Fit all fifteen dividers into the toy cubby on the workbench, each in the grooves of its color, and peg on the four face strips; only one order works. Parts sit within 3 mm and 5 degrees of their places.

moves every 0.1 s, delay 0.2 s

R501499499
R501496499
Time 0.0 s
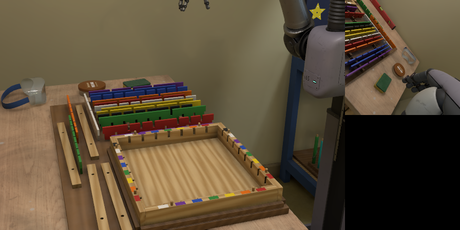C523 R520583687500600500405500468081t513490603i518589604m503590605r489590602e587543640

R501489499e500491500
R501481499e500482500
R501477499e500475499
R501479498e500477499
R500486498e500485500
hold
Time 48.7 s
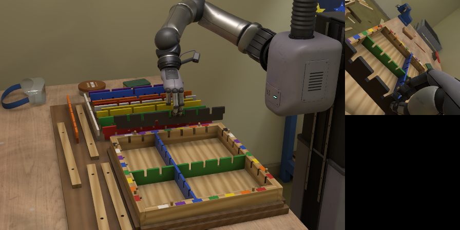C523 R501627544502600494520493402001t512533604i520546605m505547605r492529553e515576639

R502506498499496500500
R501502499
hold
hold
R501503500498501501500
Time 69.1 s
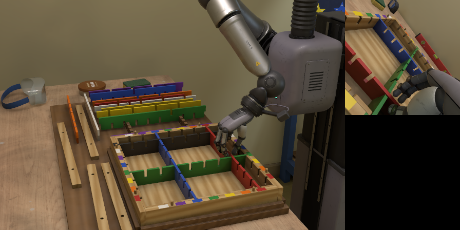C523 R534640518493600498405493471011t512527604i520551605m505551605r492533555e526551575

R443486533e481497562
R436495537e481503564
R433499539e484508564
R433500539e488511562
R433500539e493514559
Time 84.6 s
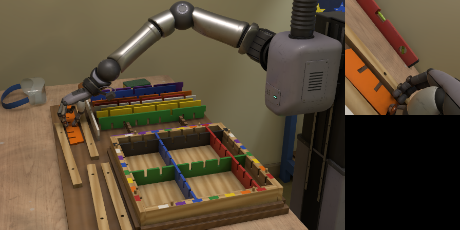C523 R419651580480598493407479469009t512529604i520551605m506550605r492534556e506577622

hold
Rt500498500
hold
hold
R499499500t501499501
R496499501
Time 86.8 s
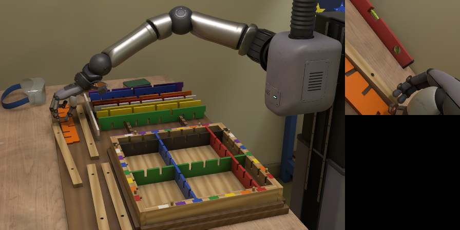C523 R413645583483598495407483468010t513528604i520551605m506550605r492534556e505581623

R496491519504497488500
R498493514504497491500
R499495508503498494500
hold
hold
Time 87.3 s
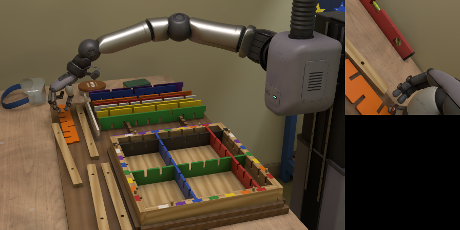C523 R412642590499600500407499464010t513528604i520551605m506550605r492534556e504586621

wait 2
Rt500499501i500502501
Rt499491502i499511502m499496497
Rt499478502i498525502m499485480
Rt500468499i497532499m499486466
Rt500470497i494527496m501493465
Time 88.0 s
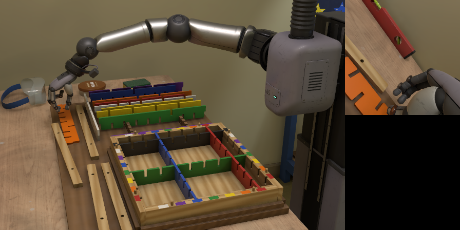C523 R411642590500600500407500464021t512519606i520562607m504544599r492534556e503587620

Rt501481497m501500480
Ri496506498m500500492
Rm500500496
Rt500499500
hold
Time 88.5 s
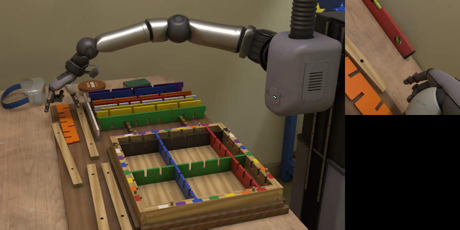C523 R411642590500600500407500464060t513490603i513590604m505536564r492534556e503587620

R503500499t500509500i500492502
R505501499500502500500t500512496i500488497
R507502499499504501500t500512494i500489494
R507502500499505501500i500488486
R506501499499504500500i500495492
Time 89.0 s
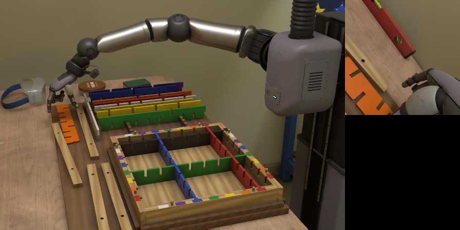C523 R412642590500600500406500466041t512503602i513577602m505536562r492534556e504586621

R504501500500503500500i500497494
Rt499496490i500498498
Rt499499489i500498498
Rt500502493
Rt500504494
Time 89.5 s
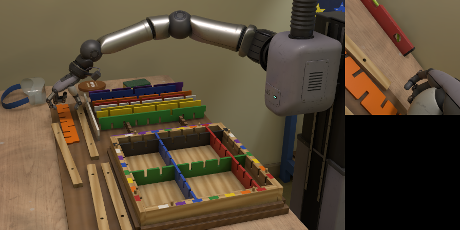C523 R414643590500600500405500470034t513506596i513569592m505536562r492534556e505584623

Rt500503499i500497499r500500499
Rt500501499i499500500
Rt500501499i500501500
hold
Rr500500501
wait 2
R500504499500499502500t499494505i499508508
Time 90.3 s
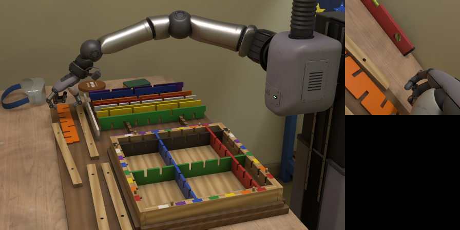C523 R414643590500600500405499470030t513510591i513569591m505536562r492534556e505584623

R498510499499498504500t499492507
R497515500499498505500
R497514500498498505500t500497504
R499510500t500499502
hold
hold
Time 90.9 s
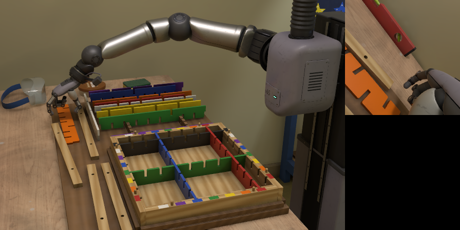C523 R412648591494600498406494468042t512502598i512577599m505536562r492534556e504587624

hold
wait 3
R499502499501500498500
R499506498502500495500
R499509498
R499509498
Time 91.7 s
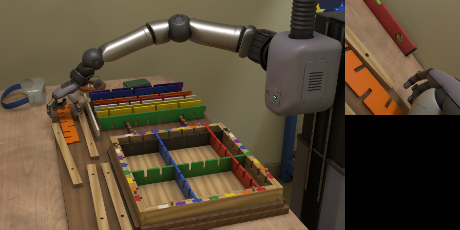C523 R412649591495600498406494467042t512502599i512577599m505536562r492534556e504589622

R500508499
R500506499
R499504499
R498501498
R497500498
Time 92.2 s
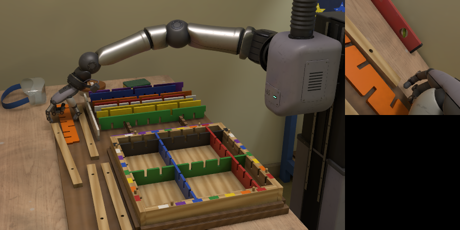C523 R411653590498600499406498467042t512502599i512577599m505536562r492534556e503592619

R497499497
R496499498
R497499498
R498499499
hold
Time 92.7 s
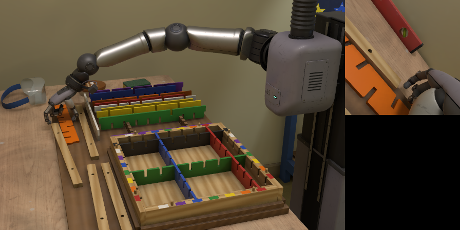C523 R409654590498600499406498467042t512502599i512577599m505536562r492534556e502594617

hold
R501499499
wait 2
R503495500500499499500t500505494i500494494
R506491500501498499500
R508487500501498499500t500505494i500495494
R509487500501498499500t500504496i501497497
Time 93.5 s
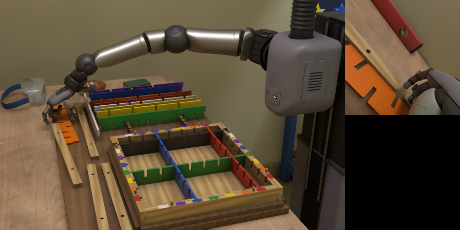C523 R409653589499600499406499467037t513505596i512573596m505536562r492534556e502593617

R507490500t501503499i501496498r500500499
Rt500501499i500499499
Rt500503499i500498499
Rt500500499i500501500
hold
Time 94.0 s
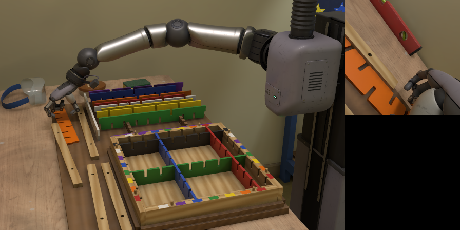C523 R411650590500600500406500465029t513510591i513568591m505536562r492534555e503590619

hold
R501504499r500500501
R501508499500499500500
R502512499
R502511499
R501509499
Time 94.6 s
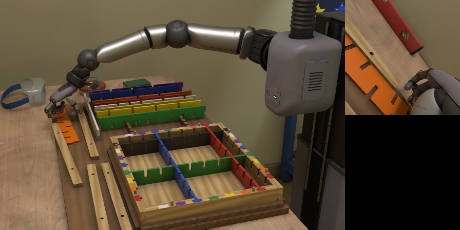C523 R411652589500600500407500464030t513510591i513569591m505536562r492534556e503591619

R501508499
R501505499
hold
hold
hold
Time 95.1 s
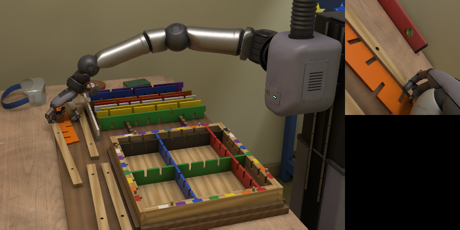C523 R412655589500600500407500464030t513510591i513569591m505536562r492534556e502593618

hold
hold
Rt500501500
R501500500
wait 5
Rt501506500i501495500
hold
Ri500495500
Rt500498500i500495500
Ri500495500
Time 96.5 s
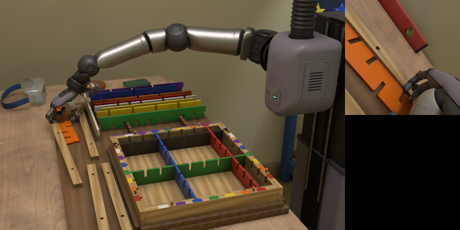C523 R412656590500600500407500464023t514515591i514565592m505536562r492534556e502593618

Rt499498500i500499500
R501499499t499502499i500498499m500500499r500500498
Rt500504499i500498499m500500497
R501500499t500504499i500496499r500500497
R501501499t501504500i501496499m500500497
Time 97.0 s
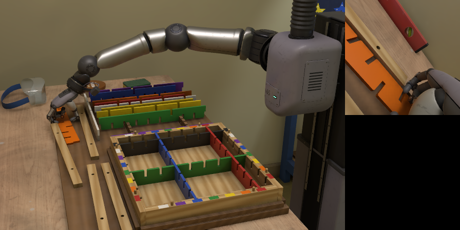C523 R411656589500600500407500464022t513514590i514561591m505536561r492534554e502593618

Rm500500497r500500498
Rr500500498
Rt500503499m500500497r500500498
Rr500500498
Rr500500498
Rm500501499r500501498
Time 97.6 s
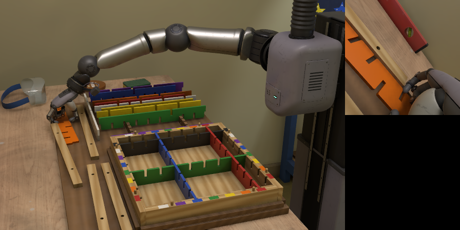C523 R411656589500600500407500464020t514516591i514561591m505536555r492534550e502594618

hold
R502500500
hold
R501501500
hold
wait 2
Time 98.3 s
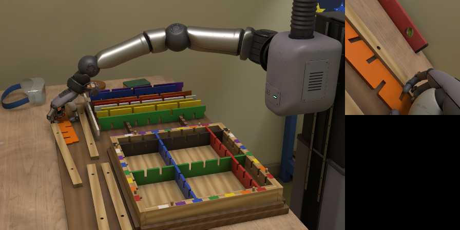C523 R411656589500600500407500464021t514516591i514561591m505537555r492535549e502594618

hold
R501496499
R501492499
R501489499i500496499r500501499
R502487500t500501500i500497500r500501500
R502486500m500500501r500500501
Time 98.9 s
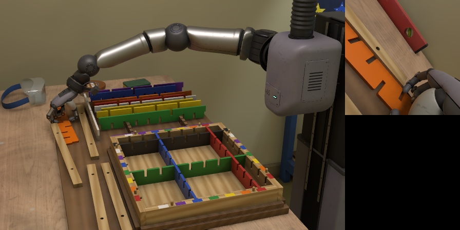C523 R411654589500600500407500464020t514517590i514560591m505537555r492535549e502593618

R502486500i500498499m500500502r500499502
R501484499t500503499i500496499
R501483499
R501480499
R501477499
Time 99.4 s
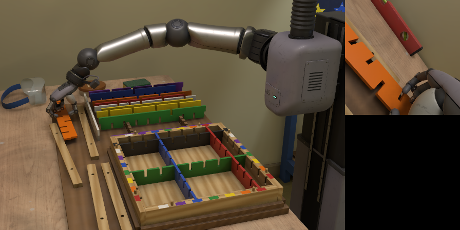C523 R412649589500600500407500464019t514517591i514560592m505537556r492535550e503589619

R501475499
R501475499
R501481499
R502489500
hold
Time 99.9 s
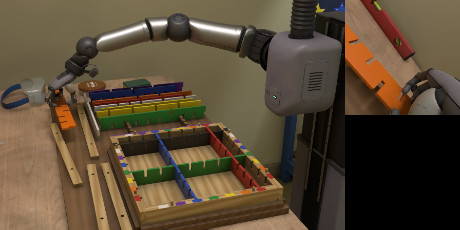C523 R411639589500600500407500464019t514517591i514560592m505537557r492535550e504585619

hold
hold
R501486499
R504474497500502500500
R516468491499509502500
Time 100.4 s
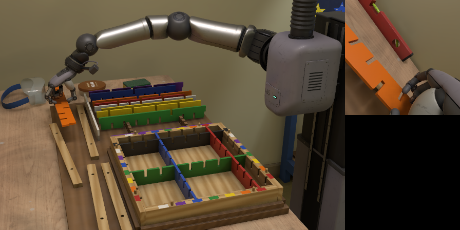C523 R412638590500600500407500464019t514517591i514560592m505537557r492535550e504584620

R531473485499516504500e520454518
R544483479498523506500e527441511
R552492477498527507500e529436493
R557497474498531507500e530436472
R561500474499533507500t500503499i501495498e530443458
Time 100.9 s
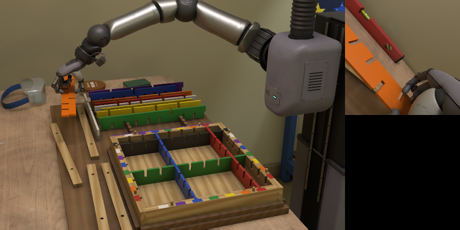C523 R423629583494600500401494486019t514517591i514560592m505537557r492535550e512565622

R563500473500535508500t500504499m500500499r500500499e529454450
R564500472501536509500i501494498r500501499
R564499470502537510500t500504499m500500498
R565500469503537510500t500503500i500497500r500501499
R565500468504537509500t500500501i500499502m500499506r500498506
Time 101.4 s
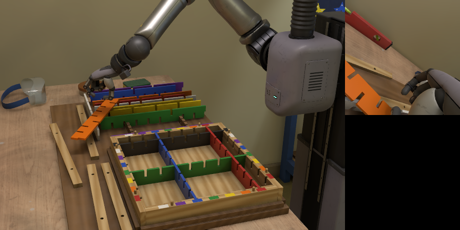C523 R448628572483598506408482535013t514521590i515555590m505537555r492535549e524545602

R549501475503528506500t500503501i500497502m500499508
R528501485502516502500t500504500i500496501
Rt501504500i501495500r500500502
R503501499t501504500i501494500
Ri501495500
